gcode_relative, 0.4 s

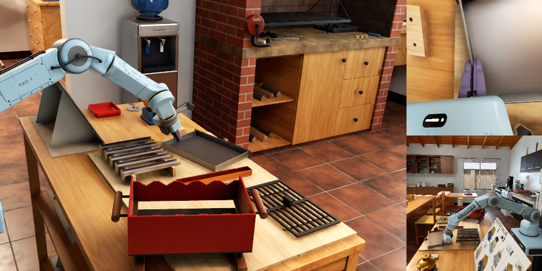R 797 137 31, 45 15 -88, 31 -95 0, 2. Base. Camera 129 -1180 657, 47 80 -38, 87 -49 4

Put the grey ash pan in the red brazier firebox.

G91 G1 X-18.3 Y-21.0 Z0.2 A-0.2 B0.1 C13.9 S0.0
